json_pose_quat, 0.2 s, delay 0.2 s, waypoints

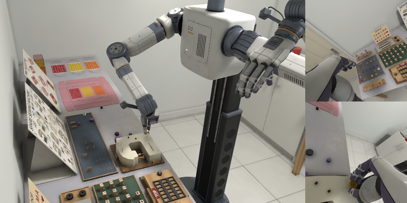R 342 -42 90, 0 -1 -100, -67 -75 1, 13, tips 15 31 124, 24 59 125, 6 60 125, -10 43 56, -22 42 51. L 320 474 534, 0 0 -100, -100 0 0, 96, tips 15 12 123, 21 -106 124, 4 -106 125, -13 -107 122, -28 -104 102. Base. Camera 939 921 859, -48 -74 -48, -85 53 4
{"right": {"position": [0.342, -0.042, 0.090], "rotation": [0.003, 0.935, -0.356, 0.001], "gripper": 0.013, "thumb": [0.015, 0.031, 0.124], "index": [0.024, 0.059, 0.125], "middle": [0.006, 0.060, 0.125], "ring": [-0.010, 0.043, 0.056], "little": [-0.022, 0.042, 0.051]}, "left": {"position": [0.320, 0.474, 0.534], "rotation": [0.000, -0.708, 0.707, 0.000], "gripper": 0.096, "thumb": [0.015, 0.012, 0.123], "index": [0.021, -0.106, 0.124], "middle": [0.004, -0.106, 0.125], "ring": [-0.013, -0.107, 0.122], "little": [-0.028, -0.104, 0.102]}, "base": [0.000, 0.000, 0.000]}

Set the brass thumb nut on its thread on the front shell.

{"right": {"position": [0.342, -0.032, 0.082], "rotation": [-0.003, 0.943, -0.333, 0.001], "gripper": 0.000, "thumb": [0.017, 0.043, 0.121], "index": [0.022, 0.052, 0.123], "middle": [0.006, 0.056, 0.123], "little": [-0.021, 0.041, 0.052]}, "left": {"position": [0.320, 0.473, 0.534]}, "base": [0.000, 0.000, 0.001]}
